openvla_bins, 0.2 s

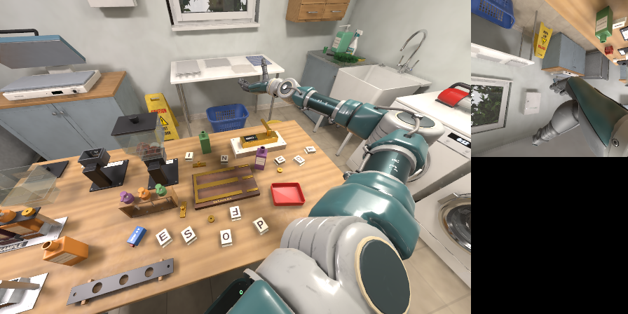R 77 -365 676, -31 -92 25, -62 39 68, 96, tips 15 -12 123, 21 106 124, 4 106 125, -13 107 122, -28 104 102. Base. Head -41 47. Camera 646, 0 -68 -73

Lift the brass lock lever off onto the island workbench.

131 146 135 147 160 81 255 128 128 128 128 128 128 128 128 128 128 128 128 128 128 128 128 128 128 128 128
